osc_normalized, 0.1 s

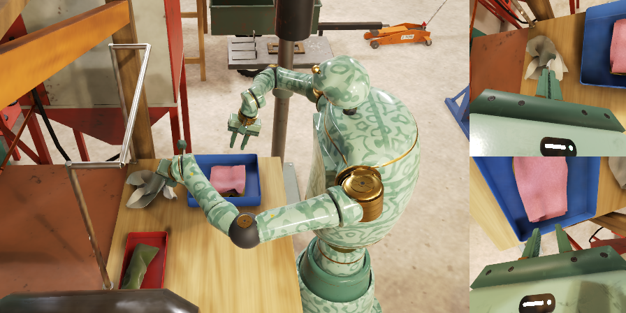R 385 -223 138, 25 0 -97, 97 0 25, 30. L 618 -43 156, 37 -58 -73, -87 6 -48, 2. Base. Camera 403 1072 1235, 0 -75 -66, -100 1 0

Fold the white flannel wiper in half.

[0.000, 0.000, 0.000, 0.000, 0.000, 0.000, 0.46, -0.016, 0.011, 0.088, 0.030, -0.013, 0.012, 1.00, 0.000, 0.000, 0.000]
